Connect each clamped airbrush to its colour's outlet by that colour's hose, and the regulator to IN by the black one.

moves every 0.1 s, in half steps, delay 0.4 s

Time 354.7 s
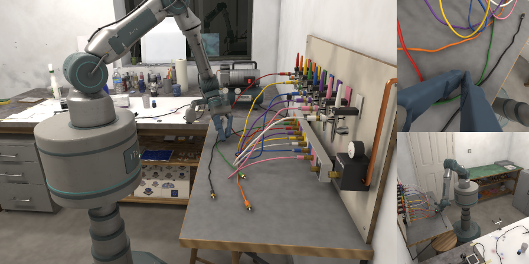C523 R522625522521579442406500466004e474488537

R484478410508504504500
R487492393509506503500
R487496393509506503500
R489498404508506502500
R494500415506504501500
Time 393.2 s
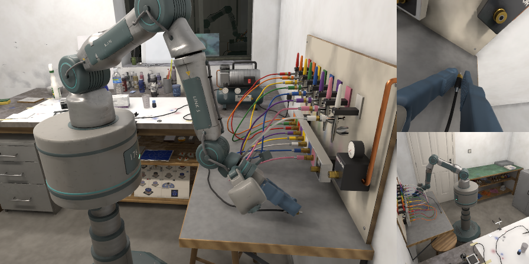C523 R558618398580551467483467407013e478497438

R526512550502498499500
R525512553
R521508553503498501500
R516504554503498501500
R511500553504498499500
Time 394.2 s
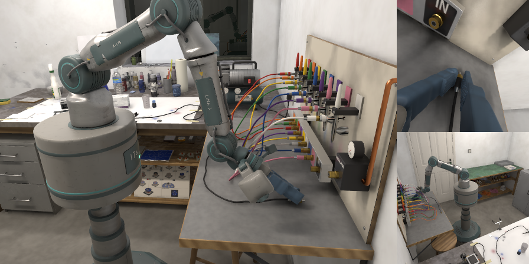C523 R566622415580551470484470406012e485499448

R503480544
R503470537502500499500
R502460525
R498458516502500499500
R499456510502500499500
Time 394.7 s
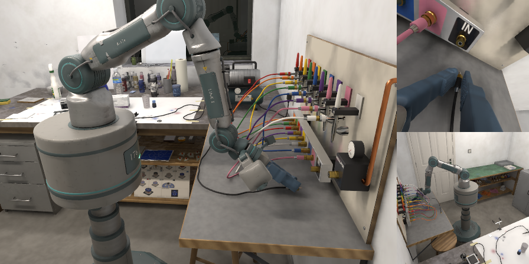C523 R568621429581552472484474405012e487497456

R503460508
R513472506
R520486501
R514494500
hold
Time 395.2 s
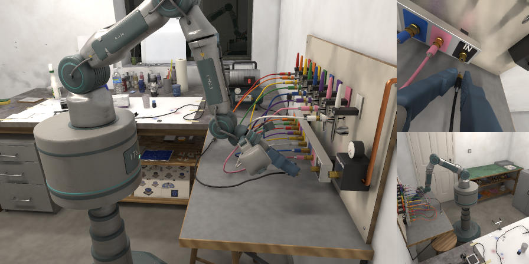C523 R569611434581551473484475404012e485489461

hold
hold
hold
hold
R498498501
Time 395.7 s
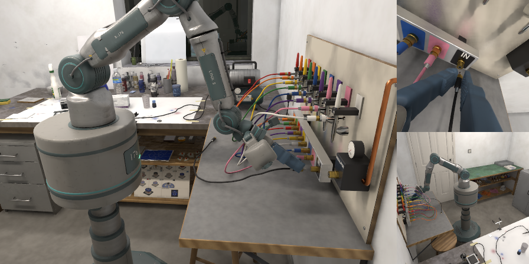C523 R572609434581552473484475404012e484487463

R497498499
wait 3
R506498506
R514498507
R516498506500502500500
R513496501
R509496499
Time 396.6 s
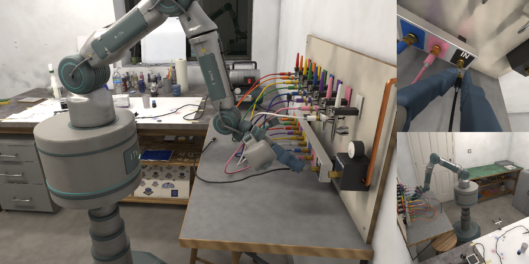C523 R572609434581552473484475404012e484487463

R509496499500500500490
R509496499
R513496498
R521494498
R525494498501500497494
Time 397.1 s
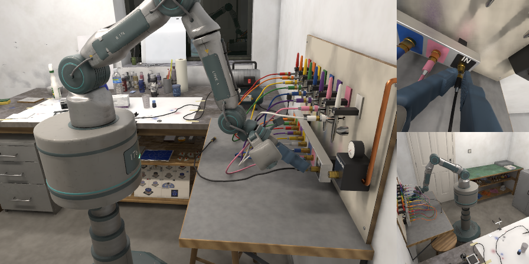C523 R575609434581552472483476405012e485489464

R531494496499500496496
R533496495498500497496
R537496495
R537496495
R530496495
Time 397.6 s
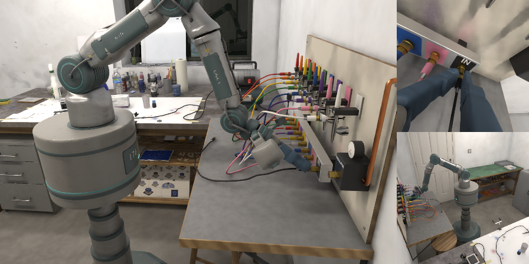C523 R577609434580553473483476404011e485489464

R528496496
R519496497
R511496498498500494506
R500498500
R491498501
R489498502
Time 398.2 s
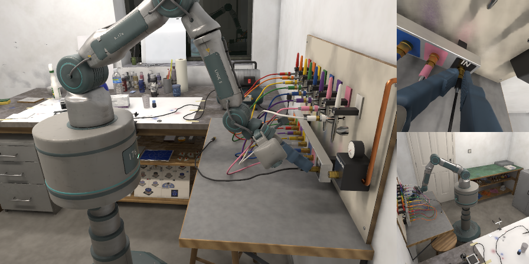C523 R578609434580554472484476404011e486490464

hold
R491500501500500500500
hold
hold
hold
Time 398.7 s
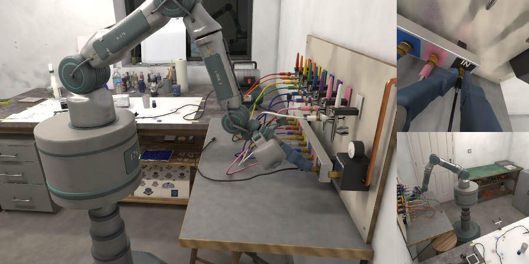C523 R578609434581551473483476405012e486489464

R497496502500500500500
hold
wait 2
R498496501
hold
hold
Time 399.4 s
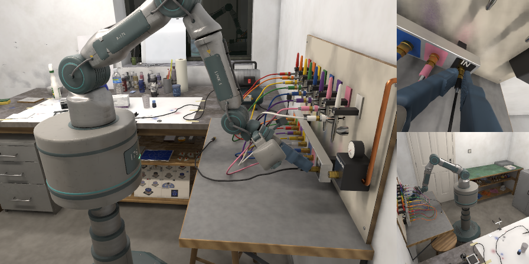C523 R578609434581551473483476404012e485489464

hold
R498496501500500500510
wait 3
R495496503499500498500
R487484502497498492500
R478472500493496486491
R476466489490494481500
R480470477490494481500
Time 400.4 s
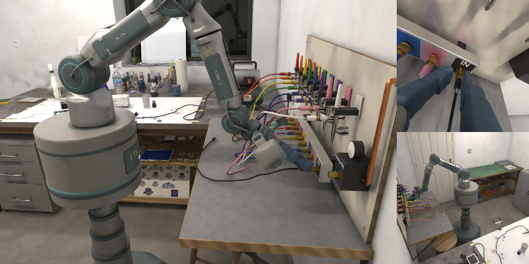C523 R578609434581551473483476404022e485489464

R485484462490494485500
R485498452492496488500
R485508452493498493500
R486516457
R487528463498502504500
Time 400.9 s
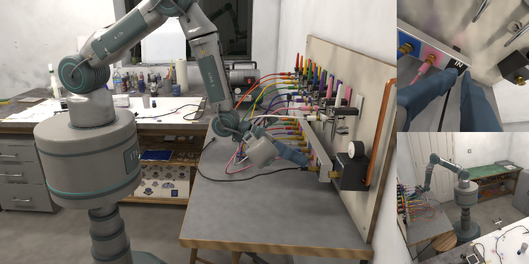C523 R574604433587541473484472405012e484488460

R486540468500504512500
R490544473500506514500
R487544473503506515500
R485538467502506513500
R482530459502504511500
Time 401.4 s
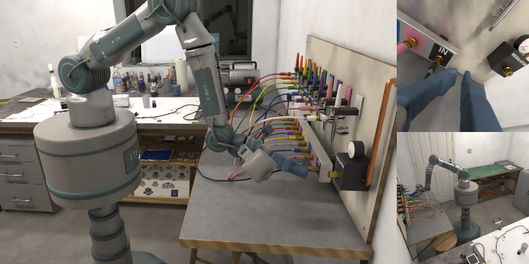C523 R571607420590535473484468407013e483494451

R478522452501504509500
R476512446502504506500
R475504444502504506500
R475504444501504504500
R480502451501502504500
